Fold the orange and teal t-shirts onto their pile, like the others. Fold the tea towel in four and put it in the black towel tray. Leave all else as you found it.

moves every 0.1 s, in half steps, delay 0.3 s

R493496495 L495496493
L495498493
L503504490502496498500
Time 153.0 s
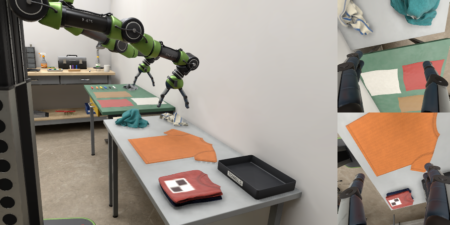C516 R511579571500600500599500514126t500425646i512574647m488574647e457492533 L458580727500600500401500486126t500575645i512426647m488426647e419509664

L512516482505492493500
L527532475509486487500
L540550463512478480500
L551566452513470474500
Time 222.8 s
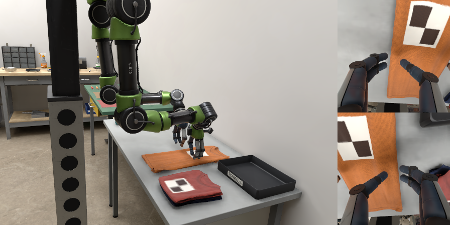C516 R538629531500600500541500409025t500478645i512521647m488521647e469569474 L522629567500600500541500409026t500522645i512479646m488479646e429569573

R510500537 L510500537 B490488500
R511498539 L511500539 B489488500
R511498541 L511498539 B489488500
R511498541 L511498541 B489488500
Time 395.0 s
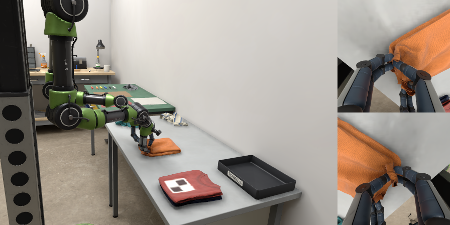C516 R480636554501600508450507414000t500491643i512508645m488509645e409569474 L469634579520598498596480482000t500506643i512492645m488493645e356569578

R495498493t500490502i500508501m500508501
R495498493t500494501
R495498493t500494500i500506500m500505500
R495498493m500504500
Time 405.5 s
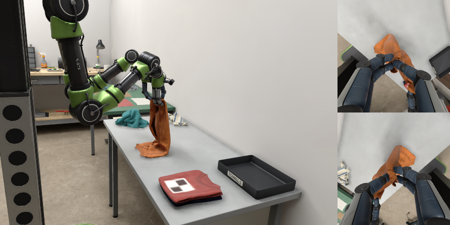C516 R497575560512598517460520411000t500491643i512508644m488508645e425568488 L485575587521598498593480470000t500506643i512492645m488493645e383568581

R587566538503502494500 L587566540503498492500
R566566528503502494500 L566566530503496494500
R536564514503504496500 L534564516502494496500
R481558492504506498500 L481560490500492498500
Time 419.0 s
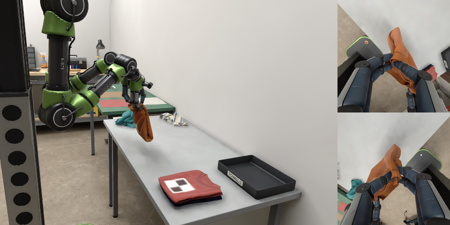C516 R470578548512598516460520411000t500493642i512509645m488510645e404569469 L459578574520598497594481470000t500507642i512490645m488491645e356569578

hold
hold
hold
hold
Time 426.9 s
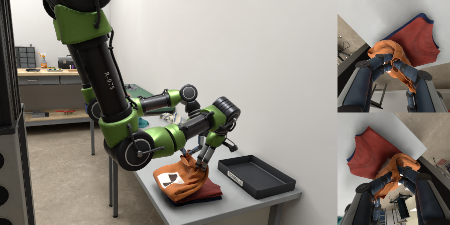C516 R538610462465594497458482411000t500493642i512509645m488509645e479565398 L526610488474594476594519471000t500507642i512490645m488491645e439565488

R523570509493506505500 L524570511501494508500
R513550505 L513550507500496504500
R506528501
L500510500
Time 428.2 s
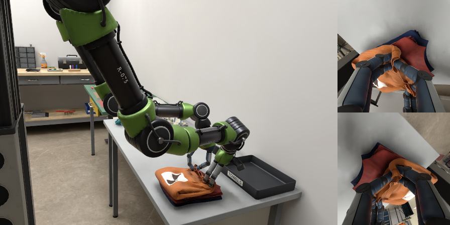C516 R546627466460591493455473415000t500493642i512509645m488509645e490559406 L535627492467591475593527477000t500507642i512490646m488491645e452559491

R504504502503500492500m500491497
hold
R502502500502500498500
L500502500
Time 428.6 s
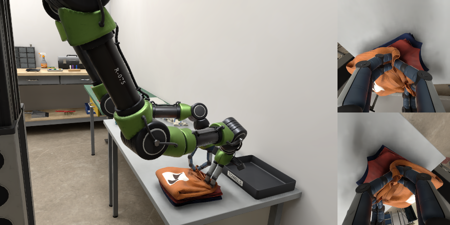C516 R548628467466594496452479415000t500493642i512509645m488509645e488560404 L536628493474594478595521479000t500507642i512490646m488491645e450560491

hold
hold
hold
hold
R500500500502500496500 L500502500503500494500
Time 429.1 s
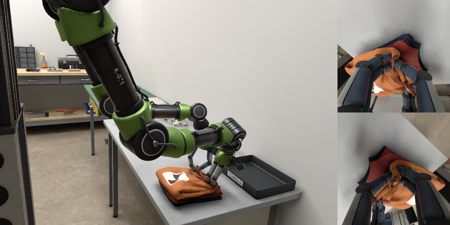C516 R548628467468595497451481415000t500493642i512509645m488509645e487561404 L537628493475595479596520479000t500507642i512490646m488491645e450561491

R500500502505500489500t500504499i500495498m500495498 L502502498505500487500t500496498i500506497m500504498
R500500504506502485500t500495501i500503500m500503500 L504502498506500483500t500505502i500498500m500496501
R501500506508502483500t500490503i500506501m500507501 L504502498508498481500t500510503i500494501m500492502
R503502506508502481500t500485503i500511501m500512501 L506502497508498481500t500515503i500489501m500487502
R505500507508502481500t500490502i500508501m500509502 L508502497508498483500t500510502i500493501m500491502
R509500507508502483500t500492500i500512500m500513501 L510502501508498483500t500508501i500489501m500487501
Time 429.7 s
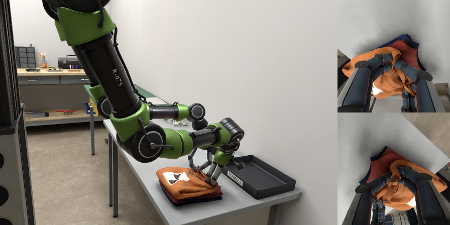C516 R549628467472596499450485415003t500490643i512511646m488510645e486562403 L537628493481596481597515480004t500510643i512488646m488490645e447562490

R515500506506502485500t500496500m500511501 L513502507506500485500i500491501m500488501
R521500506507502487500t500497500i500510500m500511500 L518502512506500485500t500503500i500491500m500488500
R525498505505500487500 L520502516505500487500t500502500i500494500m500491501
R529498507505500489500i500504501m500505501 L522500517505498489500i500497500
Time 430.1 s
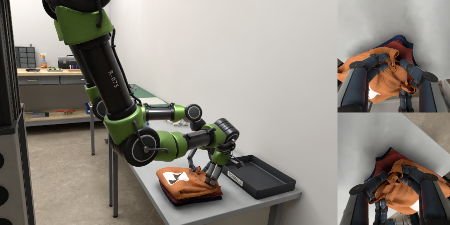C516 R550628469482598503448493415027t500477645i512522646m488521646e482563401 L539628493490598484598507481027t500523646i512478646m488479646e444563489

R529498507503500492500t500503499i500499500m500499500 L522500519505498491500i500501500
R531496508t500509498i500492499m500492499 L524498519i500503500m500499501
R531494508502500496500t500514495i500487497m500486497 L524496519i500504500m500502501
R529486509t500496501i500498500m500498500 L524488517i500505500m500504500
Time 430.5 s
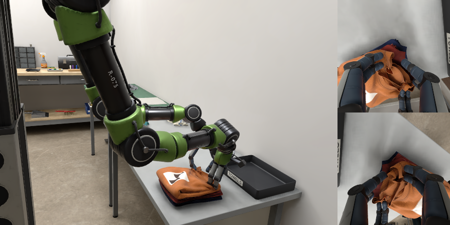C516 R554628470488599506448498415037t500476645i512530647m488530646e482563401 L543628495496599487598502482038t500525646i512470647m488470647e443563489

R527480507502500498500i500501501m500502501 L522480516500502498500m500505500
R521464506503498496500 L518464512501504494500m500505500
R515446504505494491500 L513446509503508490500m500504500
R506420501505486489500 L506420503505514487500
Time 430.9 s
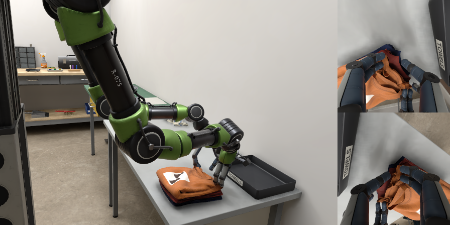C516 R559627471489599506447500415023t500482644i512522645m488521645e485562402 L547627498497599488598501483035t500525646i512474647m488471647e446562490

R500402498505482487500 L500402502505518487500
R498418496505484491500 L496416500505516489500
R498448496
hold
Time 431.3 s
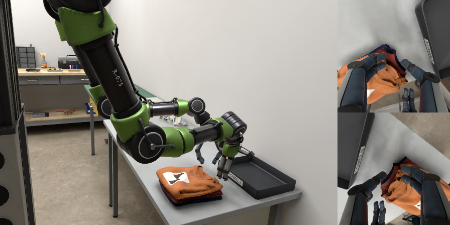C516 R562619472493599508451504413031t500475645i512524646m488524646e485562402 L549619499502599489597496478033t500525646i512476647m488475647e447562490

hold
hold
hold
hold
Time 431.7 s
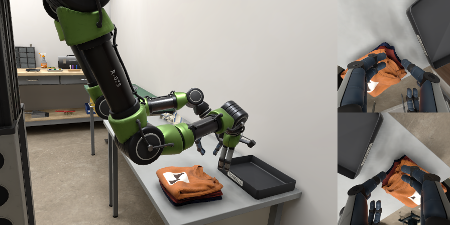C516 R562611471496599510456507410031t500475645i512524646m488524646e485562401 L549611500505599491596493472032t500525646i512476647m488476647e445563490

L498498498
L498498498
R496500500
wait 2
R481506490500500498500t500505500i500496500m500496500 L479506492t500495500i500505500m500506500
R463514480502500496500 L460514487502500498500
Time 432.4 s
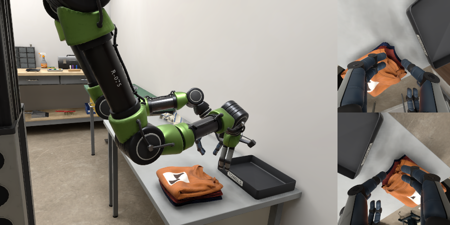C516 R562611472495599510456507410031t500475645i512524646m488524646e485562401 L549611500505599491596493472032t500525646i512476647m488476647e445563490

R448522472t500505500i500496500m500496500 L443522481t500495500i500505500m500506500
R442524469502500496500t500505500i500496500m500496500 L439524477502498496500t500495500i500505500m500506499
R440526469502502496500i500496500m500496500 L437526477502498496500t500498499i500501499m500503499
R444528470502502496500t500505500i500496500m500496500 L439528479502498496500t500494498i500505499m500506498
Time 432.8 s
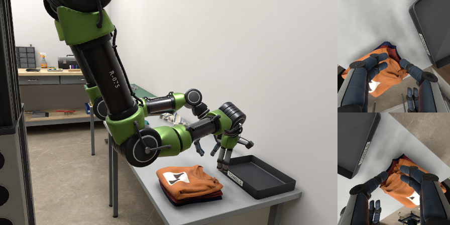C516 R559612470496599510456507410024t500479645i512521646m488521646e483563400 L546612499505599491596493472024t500521646i512480647m488480647e443563490

R455532475502500496500t500505500i500496500m500496500 L452530484502500496500t500495500i500505500m500505500
R468534482502500496500t500505500i500496500m500496500 L464534486502500496500t500497501i500504501
R476534487502500496500i500496500m500496500 L475534491502500496500t500497501i500504501m500503501
R481534490i500495500m500496500 L479536492502500496500t500498500i500501500m500501500
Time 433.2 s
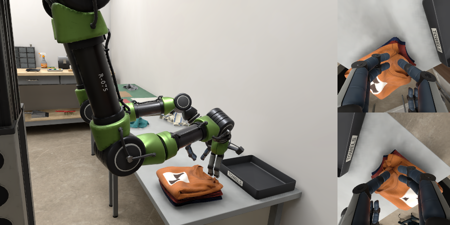C516 R550616465499599511456509411015t500485645i512517646m488517646e473567394 L537616495507599492596491473014t500516644i512484646m488486646e433567487

R481534490502500496500t500502499i500499500m500499500 L481534492502500496500t500492497i500506498m500506498
R483534492t500507497i500496498m500496498 L483534492502500496500t500497499i500503499m500502499
R487534493t500502500i500499500m500499500 L487534493t500494497i500506498m500505498
R494532497502500498500t500504499i500496499m500496499 L494532499t500501500i500501500m500500501
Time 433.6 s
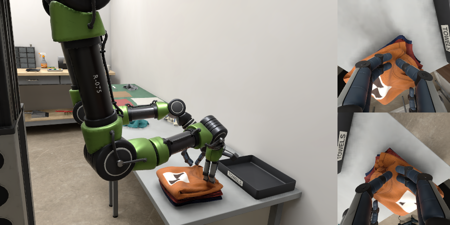C516 R546622464501599512456511411006t500489645i512512646m488512646e468568391 L533621494509599493596489473007t500512645i512488647m488489647e426568486

R498530500t500507497i500493498m500494498 L498530500t500503502i500499501m500498501
R502530500t500508496m500493497 L500530502
R506522501t500504498i500496499m500497499 L504522503t500503502i500498501m500497501
R510516503t500499501i500500501m500500501 L509518505t500504502i500498501
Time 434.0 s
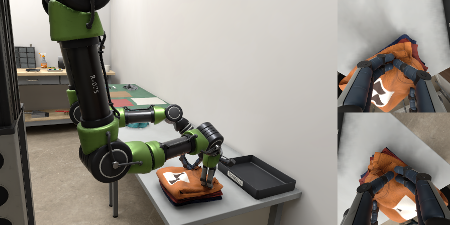C516 R545627463502599512456512411000t500493644i512509645m488509645e466568389 L531627493511599493595488473000t500508643i512492645m488493646e424568485

R515514506t500498501i500501501m500501501 L513516509m500496502
R521514508m500502502 L517516510t500505502i500497501
R523514507t500497502i500502502 L520516512
R523514507m500502502 L520516512m500496502
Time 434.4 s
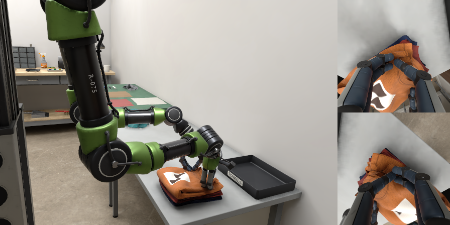C516 R545628463503599513456513411000t500496643i512506644m488506644e467568390 L532628493511599493595487473000t500509644i512491646m488492645e425568485

R523514505i500503502m500503502 L518516512t500505503i500498502
R521512504 L516512512t500508503i500495502m500493503
R519500504t500496501i500503502 L516500512t500509503m500492503
R516484502t500493502i500505502m500505502 L513486510t500509502i500495501m500492503
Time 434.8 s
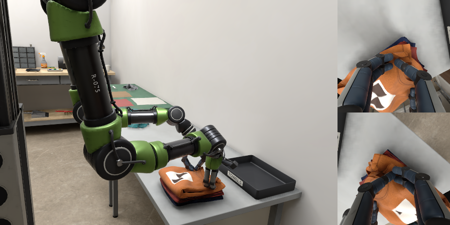C516 R548628464502599513456513411000t500495643i512506644m488506644e469568391 L534628495511599493595487473001t500509645i512490646m488492645e427568486

R514468502t500492502i500506502 L511470509
R510454499t500491502i500507502m500507502 L505456507t500508500i500494500m500490502
R501432492500494500500t500492501i500509502m500509502 L493432507502506498500t500504500i500497500m500492501
R494412481502490498500t500495500i500505501m500506501 L481412508502512498500t500499499i500499500m500496500
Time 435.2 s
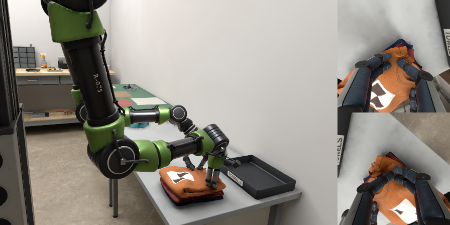C516 R550627464502599513456512411000t500491644i512508645m488509645e471568392 L536627496511599493595488473012t500516647i512486647m488487647e429568486

R489398475502484498500m500503500 L473398509500516498500t500496499m500502499
R491400473502482498500 L473400511500518498500i500501499m500504498
R493426479502486500500m500499500 L481426510
Lm500502499
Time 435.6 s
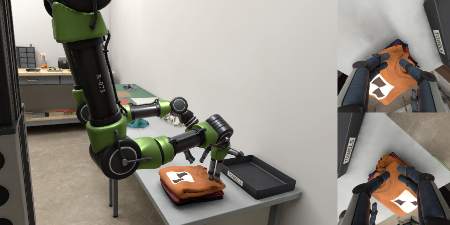C516 R551617463502599513459513410016t500483646i512516647m488517647e471568392 L536617498511599493594487470021t500520646i512483647m488479648e429568487

hold
R498494498 Lm500501500
hold
hold
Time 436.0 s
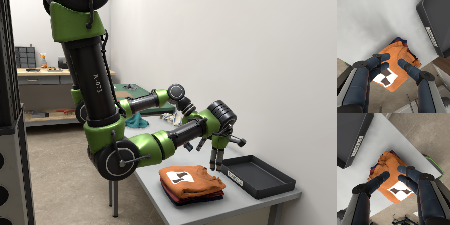C516 R550606460502599514465514407016t500483645i512516647m488516647e470568391 L533606499512599492592486464017t500517646i512484646m488483647e428568487

L498498498
B500503500
B500508500
B500514500
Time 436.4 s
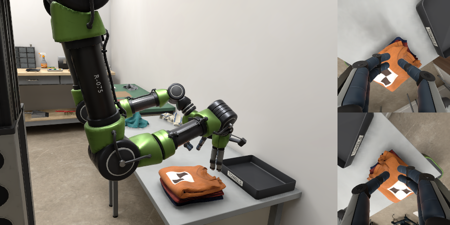C516 R550606460502599514466514407016t500483645i512516647m488516647e471568391 L533606499511599492592487463016t500517646i512484646m488484646e428568487

B499520500
B499526500
B499532500
B499537500
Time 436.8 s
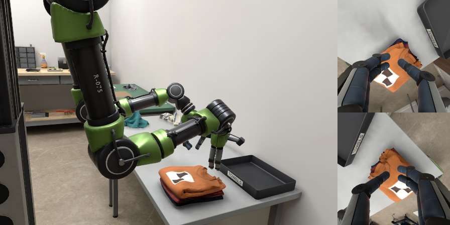C516 R549606463501599515466514407016t500483645i512516647m488516647e469568393 L532606502511599492592487463016t500517646i512484646m488484646e427568490

B499541500
B499546500
B499551500
B498556499
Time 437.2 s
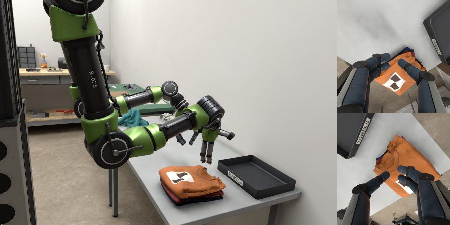C516 R543606476501599514466514407016t500483645i512516647m488516647e464568405 L525606515511599492592487463016t500517646i512484646m488484646e421568501

B498559499
B498563500
B499566500
B498569500
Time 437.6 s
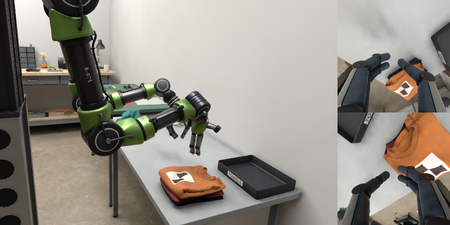C516 R534606495501599514465514407016t500483645i512516647m488516647e455568423 L517606534511599492592487463016t500517646i512484646m488484646e413568520

B498571500
B498573500
B499574499
B498575499
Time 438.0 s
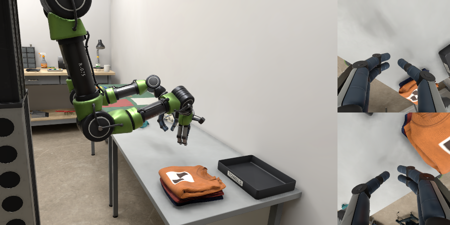C516 R522606520501599514465514407016t500483645i512516647m488516647e444568448 L505606559511599492592487463016t500517646i512484646m488484646e401568544

B498576500
B498576500
B498575500
B498574500
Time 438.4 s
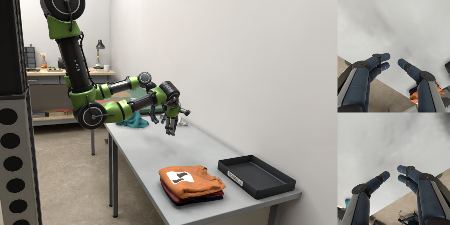C516 R509606548502599514465514407016t500483645i512516647m488516647e431568475 L492606587511599492592487463016t500517646i512484646m488484646e389568571

B498573500
B498571500
B498569499
B498566499
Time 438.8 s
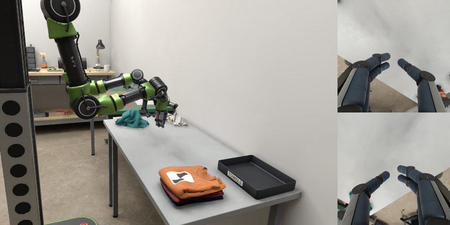C516 R496606576502599514465514407016t500483645i512516647m488516647e418568503 L478606615511599492592487463016t500517646i512484646m488484646e375568600

B498563500
B498559500
B499556500
B499551500
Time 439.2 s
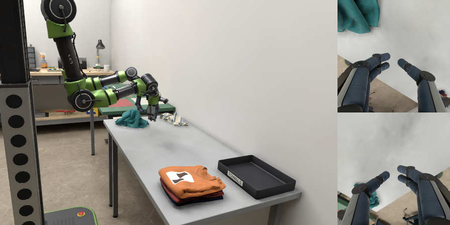C516 R484606601502599514465514407016t500483645i512516647m488516647e405568529 L467606640511599492592487463016t500517646i512484646m488484646e363568626

B499547500
B499542500
B499537500
B499531500
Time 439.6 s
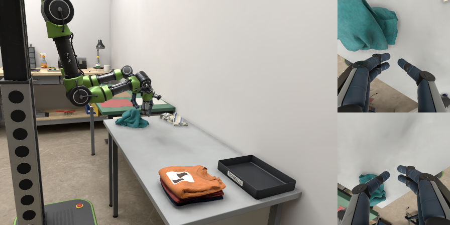C516 R474606622502599514465514407016t500483645i512516647m488516647e395568550 L457606661511599492592486463016t500517646i512484646m488484646e353568647

B499525500
B500520500
B500514500
B500508500
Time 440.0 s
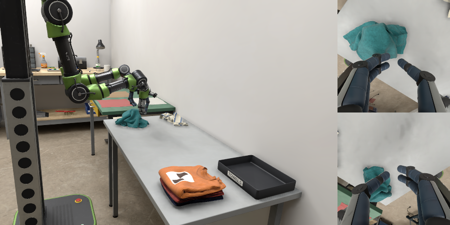C516 R468606635502599514465514407016t500483645i512516647m488516647e389568564 L451606674511599492592486463016t500517646i512484646m488484646e347568661

hold
hold
hold
hold
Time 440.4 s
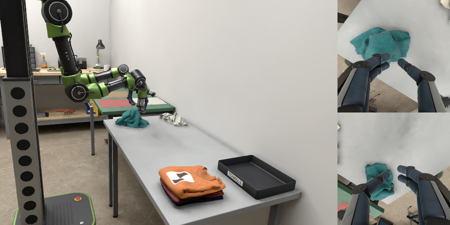C516 R466606640502599514465514407016t500483645i512516647m488516647e386568570 L449606679511599492592486463016t500517646i512484646m488484646e344568667

hold
hold
R496508515498486498500t500494500i500506500m500507500 L479506511502510500500t500506499i500493500m500494500
R495516527498472496500t500493500i500507500 L460512517504520500500t500509499i500491500m500491500
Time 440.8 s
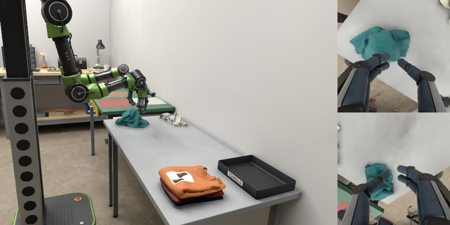C516 R466606639502599514465514407016t500483645i512516647m488516647e386568570 L449606678511599492592487463016t500517646i512484646m488484646e344568667

R494524537495460495500 L443518525504528500500t500508500
R493526541495454495500 L435520530504532502500
R491526543495452495500 L433522530504534502500
R491526545495452495500 L433522532506534501500
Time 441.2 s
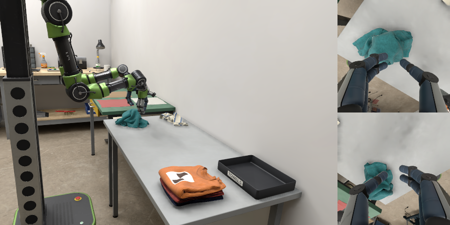C516 R466608641501599513473513405027t500477645i512521647m488521647e387567571 L446607680511599493590487458029t500524645i512478646m488478647e343568667

R493526545495454495500 L433522530506534501500
R493528545495454495500 L433522530506534501500
R493528543497454494500 L433522530506534501500
R493528541497454494500 L435524530506534501500
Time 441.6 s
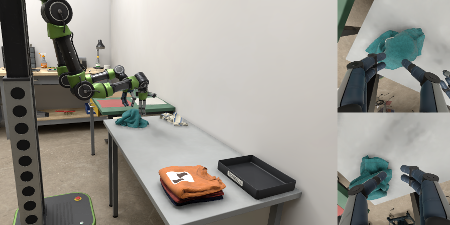C516 R465612648501599511498511401030t500476645i512523647m488523647e392566575 L436610685509599494581489442034t500526646i512475646m488475647e337569666

R492538537496458497500 L441538527504532502500
R492548531496464498500 L448556520504528503500
R493558525496470498500 L452572516504526503500
R490562521496474498500 L457576513504524503500
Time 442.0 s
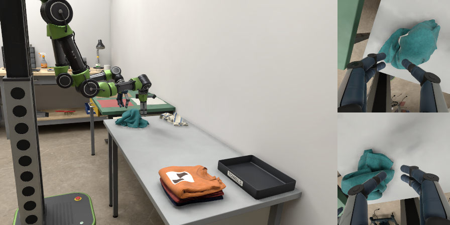C516 R464617655502600509522508403030t500476645i512523647m488523647e397564580 L426614690508600495569491428034t500526646i512475646m488475647e333569665

R492562515498482498500 L469574508502518502500
R491560509 L482568500
R493560505500496500500 L494564497
R494556503 L499558494
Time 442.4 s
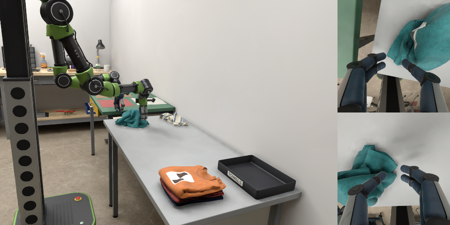C516 R463625659501600506538505408030t500476645i512523647m488523647e401561585 L419625692506600496559494419034t500526646i512475646m488475647e331569664

R494542501 L501542494
hold
hold
hold
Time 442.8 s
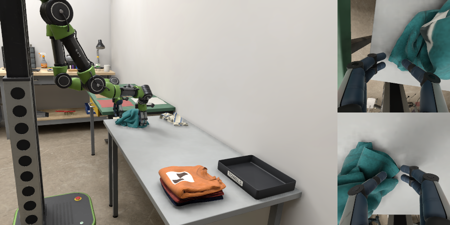C516 R462635660501600506541505409030t500476645i512523647m488523647e403560587 L417635692505600496556494417034t500526646i512475646m488475647e331569665

R498500498
hold
hold
hold
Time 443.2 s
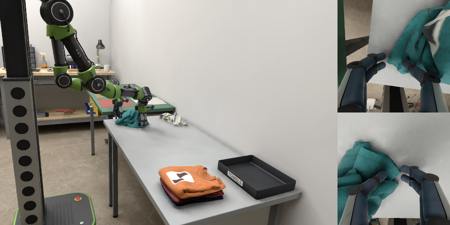C516 R462637660501600506541505409030t500476645i512523647m488523647e404559588 L418637692506600496556494417034t500526646i512475646m488475647e331569665

R500498498 L500498500
R502498498
hold
hold
L500500498
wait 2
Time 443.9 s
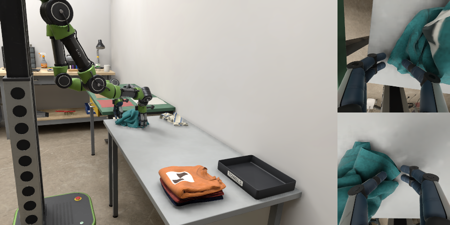C516 R462637660501600506541505409030t500476645i512523647m488523647e404559588 L418637692506600496556494417034t500526646i512475646m488475647e331569665

hold
R498504500 L500502500
R498508498 L500508500
R498514498 L500512500
R498514498i500498500m500499500 L498514498t500499500
R498512500t500504499i500496499m500496499 L500512496t500495499i500503500m500503500
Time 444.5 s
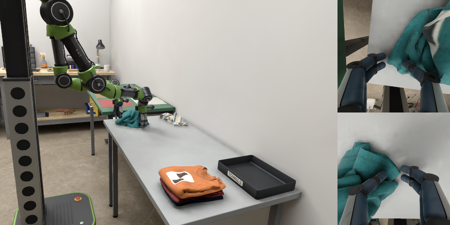C516 R462637660501600506541505409030t500476645i512523647m488523647e404559588 L418637692506600496556494417034t500526646i512475646m488475647e331569665

R498506502t500503500m500497500 L499506494t500497500
R497502504t500503499i500497499m500497499 L501502494t500497499
Rt500508498i500493498m500493498 L501500494t500492497i500506498m500507498
R495500505t500513496i500489497m500489497 L503500494t500486495i500510497m500511497
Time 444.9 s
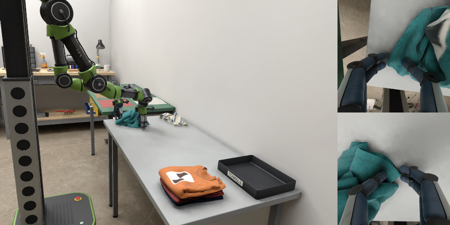C516 R462639661501600506541505409026t500477645i512521647m488521647e405559588 L418639692506600496556494417030t500524645i512476646m488476647e332569665

R497498504t500513496i500490497m500490497 L503500494t500487496i500510497m500511497
R497498504t500509497i500492498m500492498 L503500494t500491497i500508498m500508498
R497498504t500506498i500494499m500494499 L501500492t500494499i500506499m500506499
R497498504t500504499i500495499m500495499 L501498492i500505499
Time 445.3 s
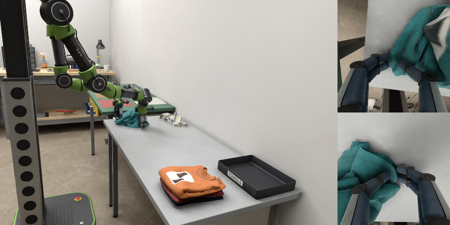C516 R462640661501600506541505409008t500488642i512512644m488513644e405558589 L419640691506600496556494417012t500513642i512484644m488485644e332569665

R497498504t500504499i500496499m500495499 L503498492t500496500i500504500m500504500
R497498504t500504499i500496499 L503498494i500504500m500504500
Rt500505499i500496499m500495499 L503498494t500496499i500504500m500505499
R496498502i500495499 L501500494t500495498i500505499m500505498
